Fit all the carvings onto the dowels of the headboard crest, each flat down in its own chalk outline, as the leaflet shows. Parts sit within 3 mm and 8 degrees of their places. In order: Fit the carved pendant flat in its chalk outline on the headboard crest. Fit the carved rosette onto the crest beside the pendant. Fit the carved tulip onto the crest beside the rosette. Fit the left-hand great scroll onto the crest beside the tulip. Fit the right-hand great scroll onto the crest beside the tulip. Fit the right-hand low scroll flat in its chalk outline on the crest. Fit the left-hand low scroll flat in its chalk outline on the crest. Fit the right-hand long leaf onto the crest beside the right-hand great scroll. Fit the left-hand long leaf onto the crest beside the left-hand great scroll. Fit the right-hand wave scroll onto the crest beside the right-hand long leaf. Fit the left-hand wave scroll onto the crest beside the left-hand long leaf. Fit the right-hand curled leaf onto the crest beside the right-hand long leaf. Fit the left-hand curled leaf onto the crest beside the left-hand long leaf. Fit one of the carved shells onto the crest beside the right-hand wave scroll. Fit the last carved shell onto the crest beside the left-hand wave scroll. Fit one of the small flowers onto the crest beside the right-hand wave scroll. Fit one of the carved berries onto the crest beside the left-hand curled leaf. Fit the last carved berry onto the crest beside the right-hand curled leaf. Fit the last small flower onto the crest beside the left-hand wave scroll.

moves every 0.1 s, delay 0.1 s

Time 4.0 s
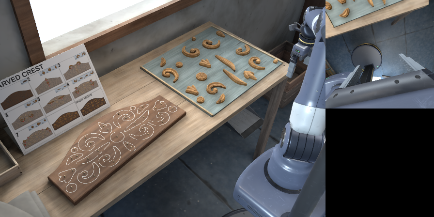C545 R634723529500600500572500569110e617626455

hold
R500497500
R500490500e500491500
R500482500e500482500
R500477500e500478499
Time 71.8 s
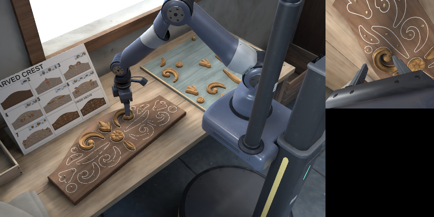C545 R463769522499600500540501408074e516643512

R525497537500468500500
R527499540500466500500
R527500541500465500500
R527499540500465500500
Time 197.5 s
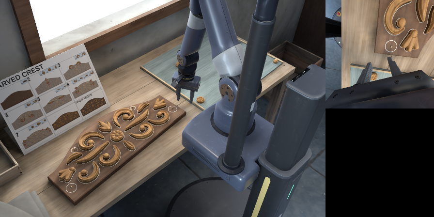C545 R530769536499600499406499533046e540627527

R536510529501506499500
R524509520500504499500
R513507511500502499500
R504503504
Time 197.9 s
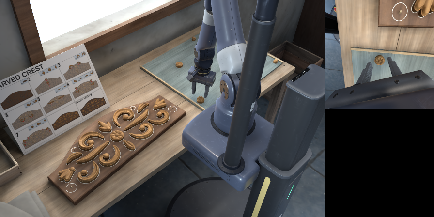C545 R544773546500600499408500540046e548630535

R501501502501500500500
hold
hold
hold
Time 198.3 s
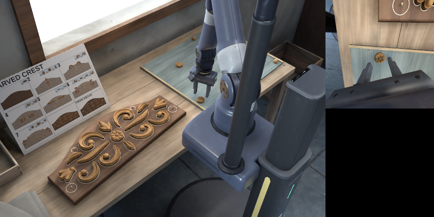C545 R544773547500600500408500540046e548631535

hold
R500500499
hold
R500500499
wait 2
R500508499500501500500
R499516500500502500500
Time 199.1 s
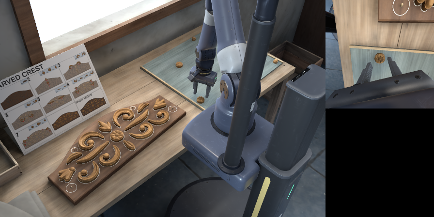C545 R544775547500600500409500541046e548632536

R499518500
R500516500
R501511500
R501506500
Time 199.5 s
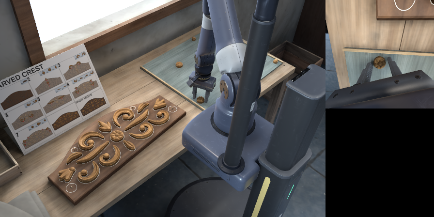C545 R544782547500600500409500542046e546638542

R500503500
hold
hold
R501499499500500500460
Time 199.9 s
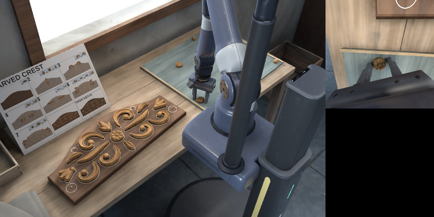C545 R544782547500600500409500542046e546639543

R501499499500500500460
R500500499500500500460
R500500500500500500490
R500500500500500500490
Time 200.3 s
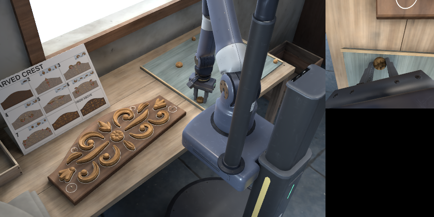C545 R544782547500600500409500542035e546639543

R500500500500500500490
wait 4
R501493499
R501484499
R500475499
R498471499500503500500
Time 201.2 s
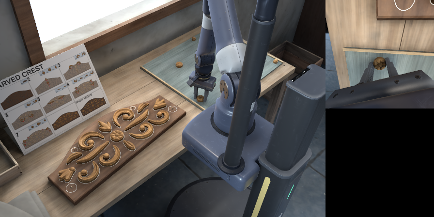C545 R544778547500600500409500542035e547633537

R492474495500510500500
R484481490500517500500
R476490486500525500500
R471497484500531500500
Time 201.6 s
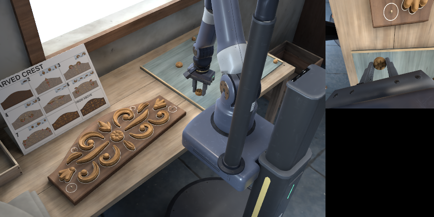C545 R539768544500600500419500558035e544626528

R468499483500534500500
R467500482500534500500
R467502482500535501500
R468505482500535501500
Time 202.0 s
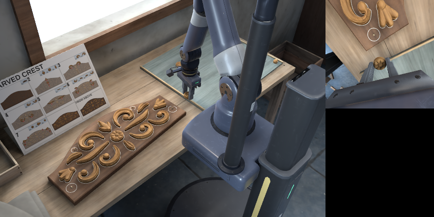C545 R525768536501600500457500590035e533626521

R471508484500532501500
R475510487500527500500
R484509491499518500500
R492506495499509501500
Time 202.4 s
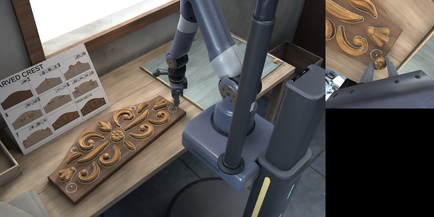C545 R513771530501600500499500600035e524630519

R498503499500504501500
R501500500
hold
hold
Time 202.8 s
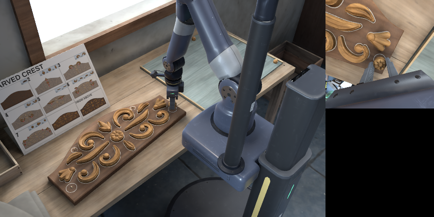C545 R512773529500600500505500600035e523630519

hold
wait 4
R501501500
R501503500
R500505500
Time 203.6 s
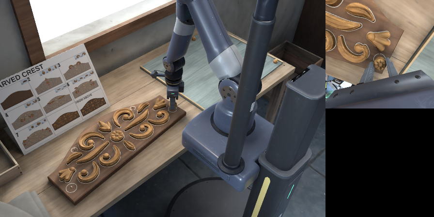C545 R512773529500600500504500600035e522631519

R500505499500499501500
R501505499
R501505500
R500505500
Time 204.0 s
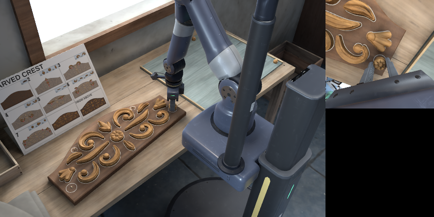C545 R512776529499600500503500600035e521633521

R501505500
R501505500
R501505500
hold
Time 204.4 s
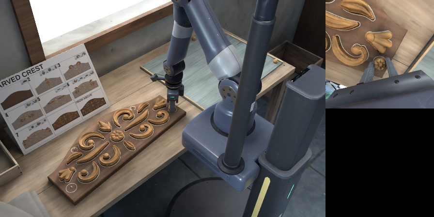C545 R512778529499600500504500600035e520635523

hold
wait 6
R500500500500500500510
R500500500500500500505
hold
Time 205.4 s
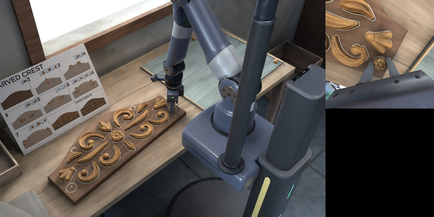C545 R512778529499600500503500600040e519635523

R501499499
hold
hold
hold
R501495500
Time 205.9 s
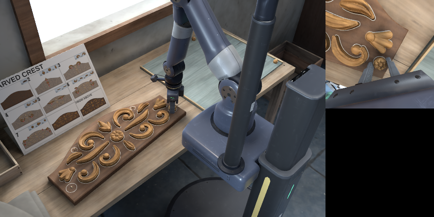C545 R512778529499600500503500600040e519635522

R501489500
R502482501
R504478502500500500492
R515481509500499500500
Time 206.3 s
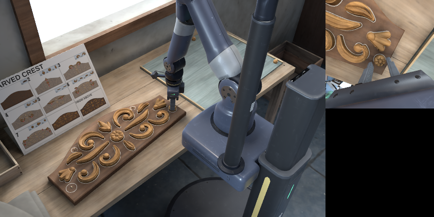C545 R513771529499600500504500600034e524629518

R527486518500498500500
R540493527500497500500
R549498533500495500500
R553500535500495500500
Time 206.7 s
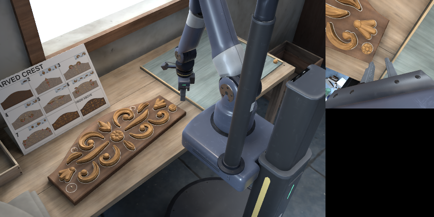C545 R528768540499600500499500600032e539626525

R554500536500495499500
R554500536500495499500
R554499537501495499500
R554499537501495500500
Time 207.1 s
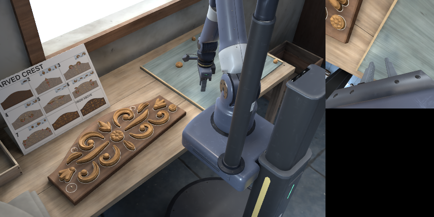C545 R551767556499600500491500600032e556627533

R553500536500495500500
R553500536500495499500
R553500536501495499500
R554500536501495499500
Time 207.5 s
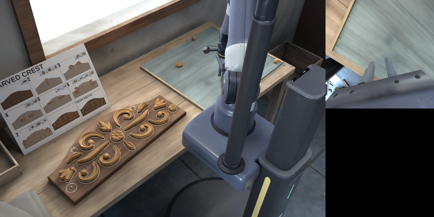C545 R574767572499600500484500599032e572631538

R553500536500495499500
R553499536500495499500
R552499535501495499500
R551500535501495499500
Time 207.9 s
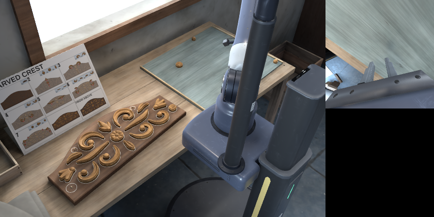C545 R597767588499600500476500597032e585638543

R551500535500496500500
R553499536500496500500
R552499535501495499500
R552502535501495499500
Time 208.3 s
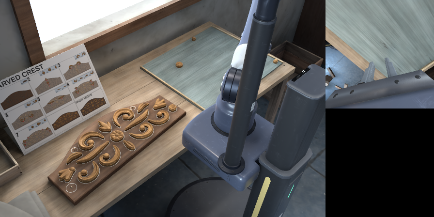C545 R620768605499600500469500595032e597650548

R551505534500495500500
R546507531500496500500
R538509527501497499500
R525508518501498499500
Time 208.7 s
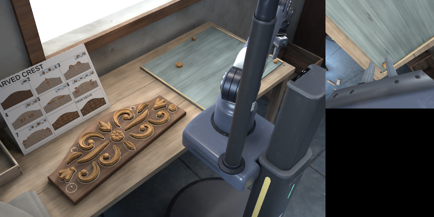C545 R640771619499600499464501593032e607670553

R512505509
R504501503501499499500
R501500501
hold
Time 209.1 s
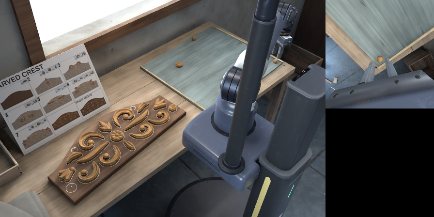C545 R643773621500600500462500592032e608675554

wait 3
R499499499
R498499499
hold
hold
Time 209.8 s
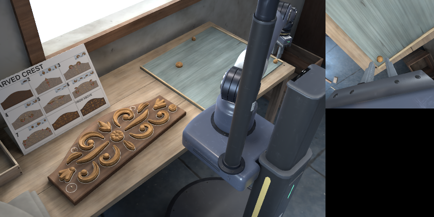C545 R643773621500600500462500593032e608675554

hold
R499509498
R498520498
R498521498
R499516499501500500500
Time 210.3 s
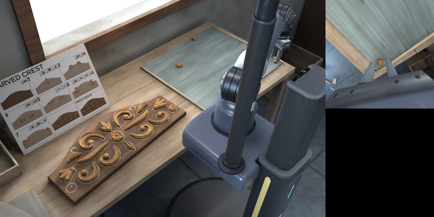C545 R642779621500600500462500593032e608679555

R500511499
R500506499
hold
hold
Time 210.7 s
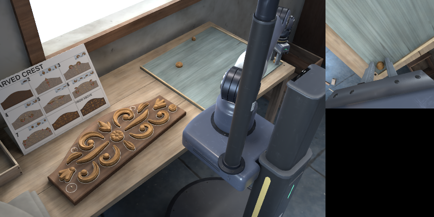C545 R642783621500600500462500593032e609681555

R499499499500500500468
hold
hold
hold
hold
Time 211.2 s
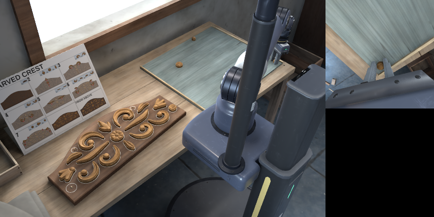C545 R642783621500600500462500593021e609681555

hold
R500492499
R500484499
R499475499
R496470497
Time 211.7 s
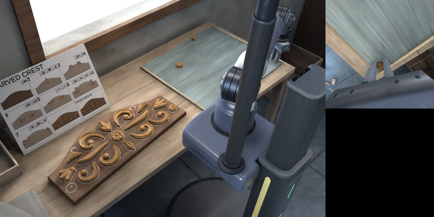C545 R642778621500600500462500593021e608676555

R484473490500501500500
R471480482500503500500
R459489474500504500500
R450496467499504500500
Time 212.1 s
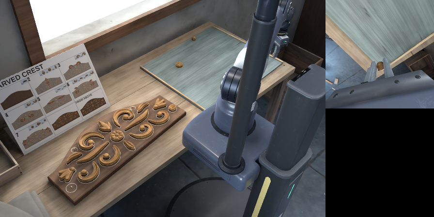C545 R634768615500600501465499594021e602659551

R445500465499504500500
R446500465500504501500
R446500464500504501500
R446500464499504500500
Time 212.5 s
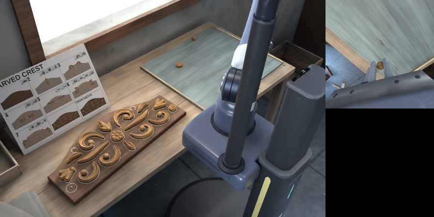C545 R611768600500600501471499596021e591644546

R446500465499504500500
R445500465500504501500
R446500465500504501500
R447500465499505500500
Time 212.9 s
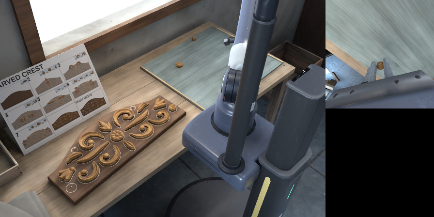C545 R587768584500600501477499597021e578635541

R446500466499505500500
R446500466500504501500
R446500465500504501500
R447500465500504500500
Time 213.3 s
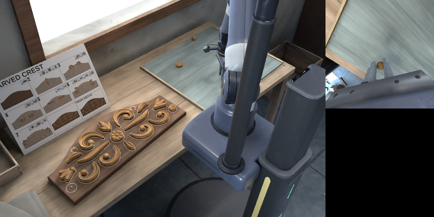C545 R564768569500600500483500599021e563630537

R446499465500504500500
R445500465500504501500
R446500466499504501500
R445500465499504501500
